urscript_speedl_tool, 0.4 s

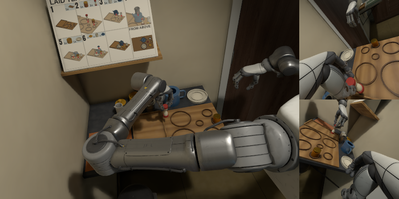R 415 736 854, -16 99 5, -95 -17 28, 40, tips 14 23 134, 25 79 135, 6 79 135, -11 79 131. L 2 720 742, -1 100 0, -73 0 -68, 19, tips 15 -31 134, 25 -65 135, 7 -68 135, -11 -46 60. Base. Camera 1744, -7 67 74, 99 11 0

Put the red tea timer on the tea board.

speedl(in_tool([-0.001, -0.001, 0.000, 0.00, 0.00, 0.00]), a=5) # right
rq_move(157) # right
set_thumb([0.000, 0.000, 0.000]) # right
set_index([0.000, 0.000, 0.000]) # right
set_middle([0.000, 0.000, 0.000]) # right
set_ring([0.000, 0.000, 0.000]) # right
speedl(in_tool([0.178, -0.166, -0.008, -0.01, 0.00, 0.60]), a=5) # left
rq_move(244) # left
set_thumb([0.000, 0.000, 0.000]) # left
set_index([0.000, 0.000, 0.000]) # left
set_middle([0.000, 0.000, 0.000]) # left
set_ring([0.000, 0.000, 0.000]) # left
set_base([0.000, 0.000, 0.000])
